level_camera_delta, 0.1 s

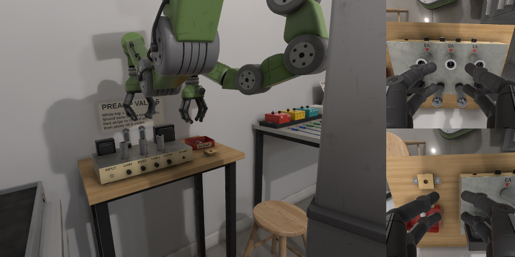R -5 186 949, 0 100 0, -86 0 -51, 31, tips 18 -24 146, 18 23 147, -18 24 146, -18 -23 147. L -206 141 841, 0 100 0, -86 0 -52, 40, tips 19 28 146, 18 -28 146, -18 -28 146, -18 28 146. Base. Camera 366, -1 23 97, 100 5 0

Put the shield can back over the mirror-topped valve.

done
